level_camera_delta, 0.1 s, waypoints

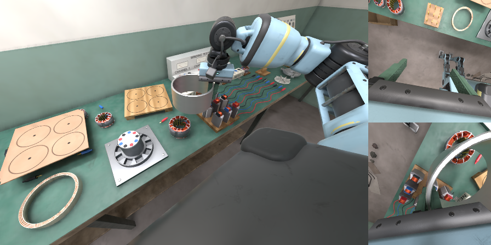R 111 297 413, 1 100 0, -99 1 17, 8. L -437 27 -212, 0 100 0, 81 0 59, 110. Base. Head -36 48. Camera 461, 0 74 67, 100 0 0

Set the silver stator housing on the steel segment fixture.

R353497411500482503492 L500500499500500500500 B500500500 E502498
